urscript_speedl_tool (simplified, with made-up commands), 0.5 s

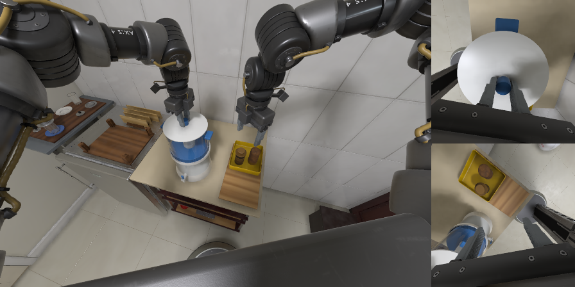R 112 365 347, 0 100 0, 55 0 -84, 76. L -124 394 449, 0 100 0, 45 0 89, 26. Base. Head -10 50. Camera 732, 0 77 64, 100 0 0

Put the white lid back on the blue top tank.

right: speedl(in_tool([0.001, 0.000, 0.000, 0.00, 0.00, 0.00]), a=5)
right: rq_move(78)
left: speedl(in_tool([0.000, 0.000, -0.005, 0.00, 0.00, 0.00]), a=5)
left: rq_move(133)
set_base([0.000, 0.000, 0.000])
set_head([0.00, 0.00])
